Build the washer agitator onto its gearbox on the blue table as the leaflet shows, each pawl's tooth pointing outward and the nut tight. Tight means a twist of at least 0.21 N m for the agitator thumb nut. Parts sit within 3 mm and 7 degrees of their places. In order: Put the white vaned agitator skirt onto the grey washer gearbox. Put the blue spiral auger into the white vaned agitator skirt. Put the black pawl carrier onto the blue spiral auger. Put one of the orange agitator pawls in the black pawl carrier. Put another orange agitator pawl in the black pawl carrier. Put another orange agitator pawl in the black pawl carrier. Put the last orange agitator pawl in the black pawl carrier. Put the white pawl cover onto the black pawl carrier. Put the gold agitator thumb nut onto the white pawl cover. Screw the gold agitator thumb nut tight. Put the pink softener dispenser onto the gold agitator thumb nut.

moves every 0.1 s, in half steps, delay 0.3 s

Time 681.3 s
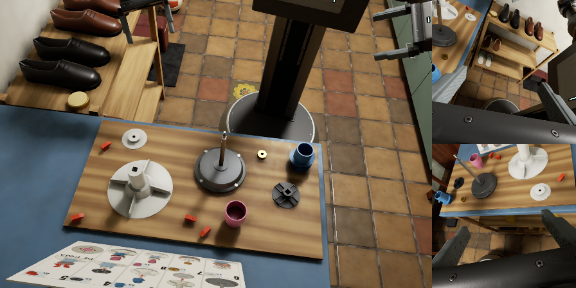C557 R461665442526566430404522485110e429644545 L604643424416549522513478597110e711649422

hold
B504500501
B516500505
B531500510
B544501513
B553501516
B557501517
B556501516
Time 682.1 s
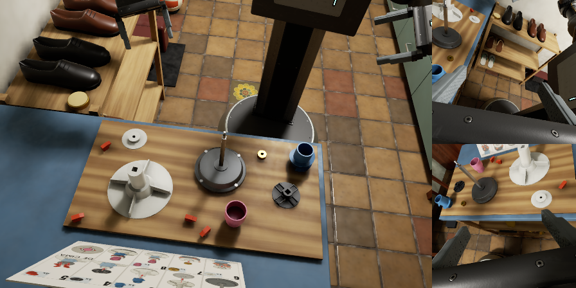C557 R460664429528566430404522483110e425644529 L604642414415549520510478597110e711649414

B550501515
B540500512
B528500508
B513500504
hold
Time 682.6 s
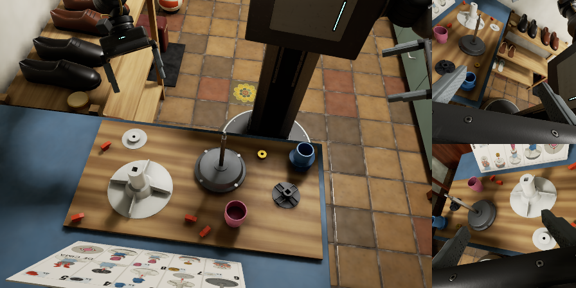C557 R458665393532567433405523477110e418644493 L602643387414549515505477597110e709649394

hold
hold
hold
hold
hold
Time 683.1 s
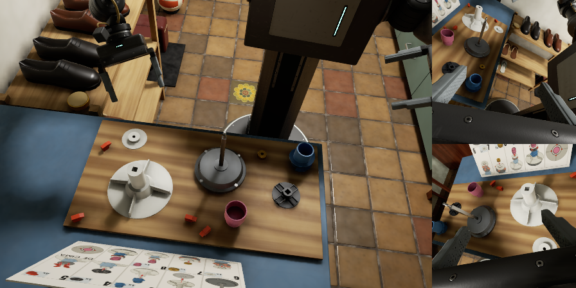C557 R458664391532566432405522477110e417644489 L603642386414549515504478597110e709649392

hold
R499506489504504503496
R497518470507510505484e500534429
R496532443512516509500e504530395
R495540428517520514487e509506383
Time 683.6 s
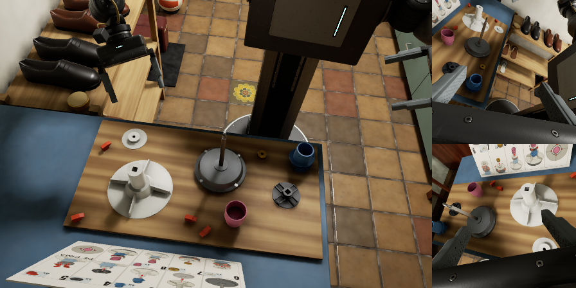C557 R458665390531567433405522478108e417646487 L602643385414549515504478597110e709649392

R495544421518522515500e514480385
R495544421519524517500e517456395
R494546419519524517489e525446395 Le501500502
R492548415520526519500e535446389 Le500502500
R492546420520526519496e542452393
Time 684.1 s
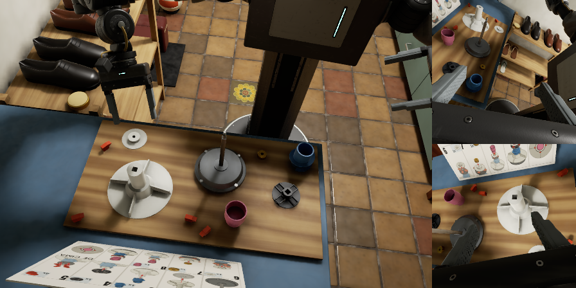C557 R457675372514578439401514496081e419645461 L602643385414549515504478597110e709649392

R492546440515520515500e536464421
R495542462509512509500e524478453
R496540484505506504500e509490484
R498532496501504502500e503494496
R498520501
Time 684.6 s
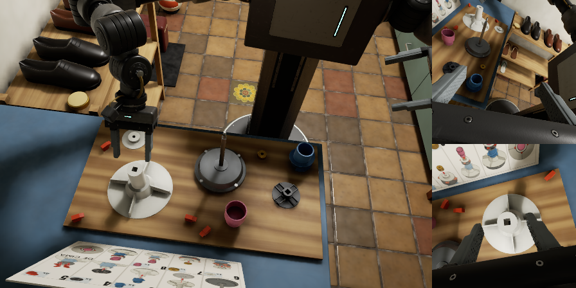C557 R455686356494586450401501514066e426636441 L603643384414549515504478597110e709649392

hold
hold
hold
R500512500
R501524497e500500500
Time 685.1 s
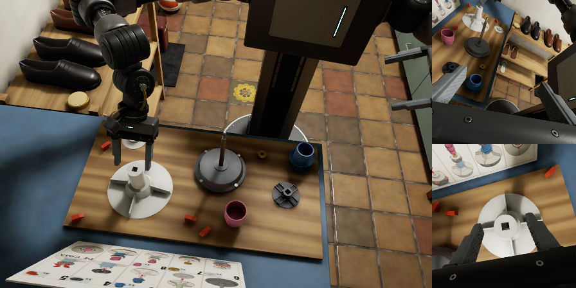C557 R455691355492587451401500516066e428635439 L602643385414549515504478597110e709649392

R501532497e500498500
R501530497e497504506
R500532500e497514504
R500532500
R498530501
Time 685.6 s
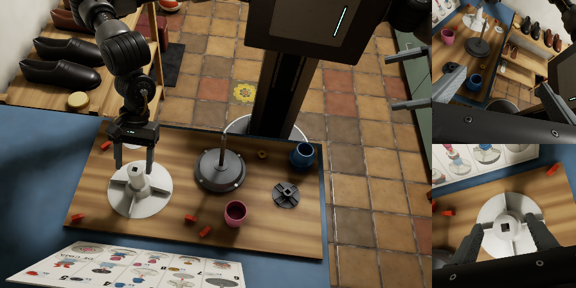C557 R455696354492587451401500516066e428635438 L602643385414549515504478597110e709649392

R498524501
R501514502
hold
R500500500
R500500500500498500460
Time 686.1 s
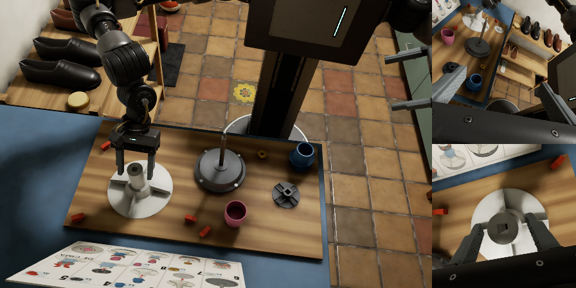C557 R455703354492587451401500516066e427639439 L602643385414549515504478597110e709649392

R500500500500498500460
R500500500500500500460
R500500500500500500460
R500500500500500500490
R500500500500500500490
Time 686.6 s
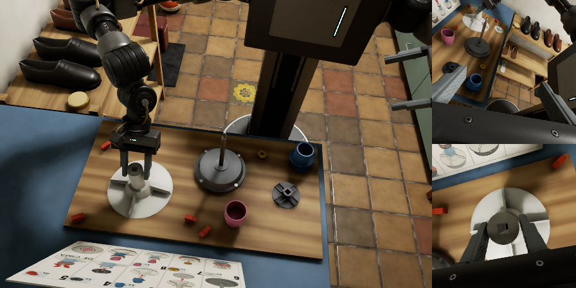C557 R455703354492587451401500515040e427639439 L602643385414549515504478597110e709649392

R500500500500500500490
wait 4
R500484500
R500468500
R503452501
R509446504e504464498
R518440504e506444499
R527438508500498500500e511432496
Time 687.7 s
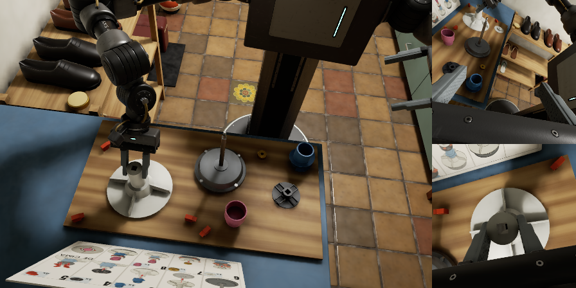C557 R455701354492587451401500515040e427638439 L602643385414549515504478597110e709649392

R541428512e517418498
R552414515500498500500e524404498
R557406517498498501500e530396502
R559404516500496500500e536398503
R559404516500496500500e540404506
